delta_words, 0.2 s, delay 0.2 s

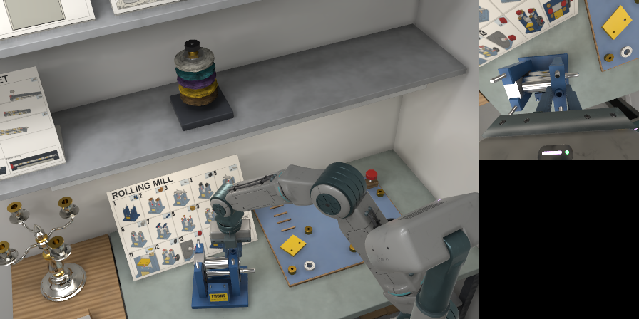R -100 1253 955, 0 100 0, 100 0 1, 26. Base. Camera 1417, -4 68 73, 100 6 0

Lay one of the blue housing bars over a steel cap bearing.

R right 0 tipaway 0 open 15 B500500500
